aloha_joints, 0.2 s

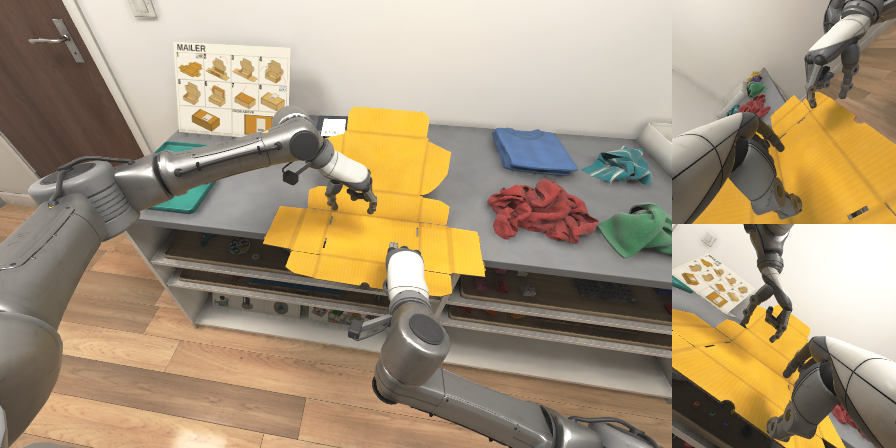R joints 22 27 -67 123 -38 -85 74, 527 -49 56, 56 2 -83, 83 2 56, 41, tips 12 11 134, 16 88 135, 7 47 80, -11 44 71. L joints 62 44 -57 99 88 -57 -32, 660 52 99, 14 -5 -99, 0 100 -5, 46, tips 12 -8 134, 17 -93 135, 7 -47 80, -11 -43 71. Torso joints 670. Base. Head 9 46. Camera 135 12 590, 69 10 -72, 15 -99 0
[1.082, 0.766, -1.002, 1.734, 1.538, -1.002, -0.567, 0.44, 0.012, -0.008, 0.134, 0.017, -0.093, 0.135, 0.007, -0.047, 0.080, -0.011, -0.043, 0.071, 0.387, 0.468, -1.171, 2.150, -0.669, -1.478, 1.294, 0.39, 0.012, 0.011, 0.134, 0.016, 0.088, 0.135, 0.007, 0.047, 0.080, -0.011, 0.044, 0.071, 0.670, 0.000, 0.000, 0.000, 0.149, 0.800]

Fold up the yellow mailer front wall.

[1.031, 0.723, -1.028, 1.669, 1.511, -0.963, -0.638, 0.44, 0.011, -0.008, 0.134, 0.016, -0.093, 0.136, 0.007, -0.047, 0.080, -0.011, -0.044, 0.071, 0.344, 0.473, -1.227, 2.071, -0.863, -1.403, 1.400, 0.37, 0.012, 0.013, 0.134, 0.016, 0.088, 0.135, 0.007, 0.047, 0.081, -0.011, 0.044, 0.071, 0.670, 0.000, 0.000, 0.001, 0.149, 0.800]
